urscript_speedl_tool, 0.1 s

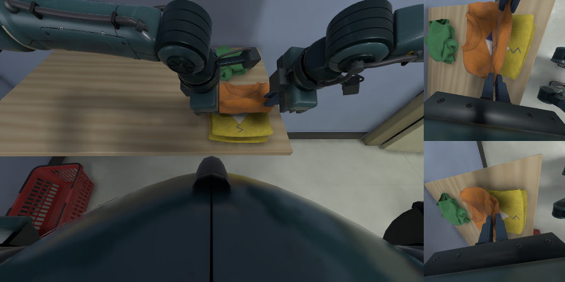R 144 276 318, -17 87 46, 1 47 -88, 7. L 6 277 311, 19 87 45, -1 46 -89, 6. Base. Head 0 55. Camera 1183, 0 82 57, 100 0 0

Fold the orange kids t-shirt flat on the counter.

speedl(in_tool([-0.034, -0.110, -0.055, 0.00, 0.00, 0.00]), a=5) # right
rq_move(241) # right
speedl(in_tool([-0.018, -0.116, -0.065, 0.00, 0.00, 0.00]), a=5) # left
rq_move(242) # left
set_base([0.000, 0.000, 0.00])
set_head([0.00, 0.00])
